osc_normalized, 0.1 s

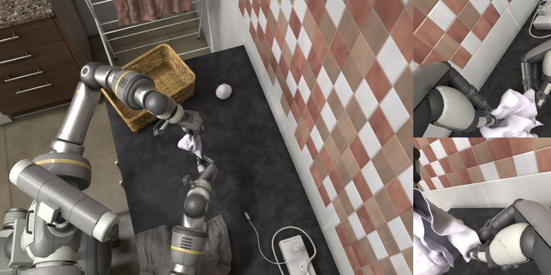R 711 202 212, -33 82 -46, 93 38 0, 0, tips 13 37 105, 20 44 106, 3 38 106, -11 38 102, -23 40 92. L 697 253 303, 4 -1 -100, -98 20 -4, 0, tips 12 -33 106, 15 -43 106, 4 -41 106, -11 -38 102, -23 -40 92. Camera 708 -334 1529, 2 42 -91, 99 -10 -2

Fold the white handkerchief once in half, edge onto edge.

[-0.013, -0.030, -0.016, -0.074, -0.027, -0.008, 1.00, 0.000, 0.000, 0.000, 0.000, 0.000, 0.000, 0.000, 0.000, 0.000, 0.000, 0.000, 0.000, 0.000, 0.000, 0.000, -0.011, -0.004, -0.039, 0.002, -0.009, -0.109, 1.00, 0.000, 0.000, 0.000, 0.000, 0.000, 0.000, 0.000, 0.000, 0.000, 0.000, 0.000, 0.000, 0.000, 0.000, 0.000]
